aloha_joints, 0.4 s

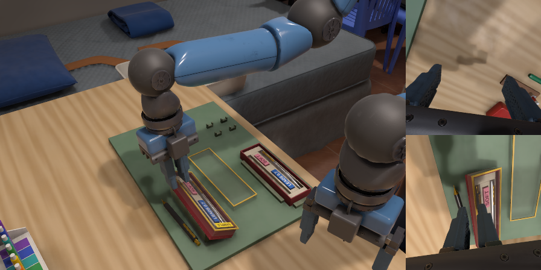R joints 23 25 69 5 -98 -96, 538 -389 88, -4 11 -99, -96 27 7, 17. L joints -33 30 67 0 -97 33, 526 -75 121, 0 0 -100, 0 100 0, 94. Torso joints 755. Camera 896 -12 597, -59 -51 -62, -64 77 -3
[-0.578, 0.522, 1.167, -0.001, -1.689, 0.578, 1.00, 0.400, 0.437, 1.199, 0.087, -1.712, -1.683, 0.18, 0.755]

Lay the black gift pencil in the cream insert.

[-0.578, 0.521, 1.169, 0.000, -1.691, 0.578, 1.00, 0.403, 0.568, 0.864, 0.098, -1.514, -1.710, 0.18, 0.755]
